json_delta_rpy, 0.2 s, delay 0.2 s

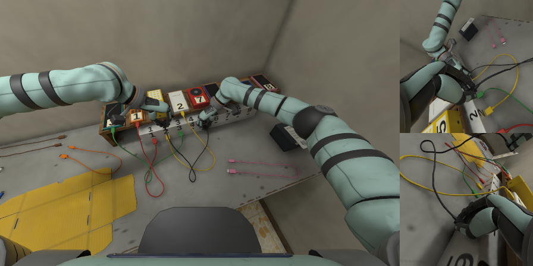R 518 -26 43, 0 1 -100, -32 95 1, 10, tips 17 28 103, 21 51 106, 7 51 105. L 419 124 180, 0 1 -100, -36 93 1, 6, tips 13 -29 104, 20 -47 106, 5 -47 105. Base. Head 0 48. Camera 119 0 535, 59 0 -81, 0 -100 0

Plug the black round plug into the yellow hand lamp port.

{"right": {"position": {"x": -1.5, "y": -0.2, "z": 0.1}, "grip": 0.00}, "left": {"grip": 0.00}}
